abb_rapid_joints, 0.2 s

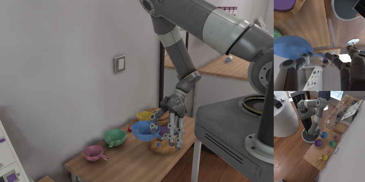R joints -34 57 -43 126 -70 -87 -61, 423 122 184, -14 60 -79, -98 -20 2, 36, tips 0 -31 175, 30 95 176, 0 28 178, -30 106 172. Torso joints 949. Base. Camera -271 518 678, 86 -37 -35, -40 -92 -2
MoveAbsJ [-33.7,57.4,-43.0,125.9,-69.9,-87.5,-60.6], vmax, fine, tool0;
g_MoveTo 35.9;
Set_thumb [0.0,-31.4,175.3];
Set_index [30.3,94.9,176.4];
Set_middle [0.0,27.8,177.7];
Set_ring [-30.3,105.6,171.9];
Set_torso [949.4];
Set_base [0.0,0.0,0.0];

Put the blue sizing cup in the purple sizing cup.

MoveAbsJ [-31.2,56.2,-42.2,128.7,-65.7,-85.5,-59.1], vmax, fine, tool0;
g_MoveTo 20.9;
Set_thumb [0.0,-16.2,170.7];
Set_index [30.3,94.5,176.5];
Set_middle [0.0,5.1,170.5];
Set_ring [-30.3,108.0,170.2];
Set_base [0.1,0.0,0.0];
